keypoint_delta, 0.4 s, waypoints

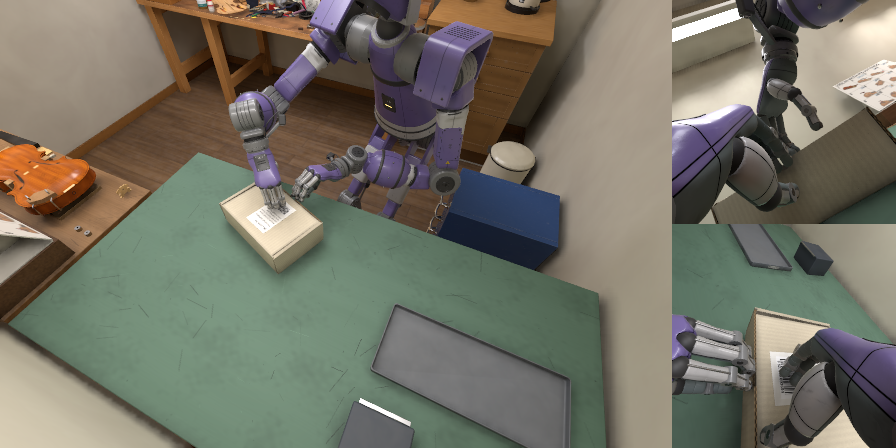R -161 648 598, 6 99 14, 27 12 -95, 59, tips 15 9 125, 21 85 126, 4 82 125, -12 85 122. L -106 681 616, -61 53 -59, 38 85 37, 20, tips 14 -29 124, 21 -64 126, 4 -64 125, -12 -65 122. Base. Camera 747, 0 80 60, 100 0 0

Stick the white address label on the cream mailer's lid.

R509504509500497509503501501t500500500i500500500m500502501r500500499 L499500500500497498504504501t500500500i500500500m500501500r500500500 B500500500
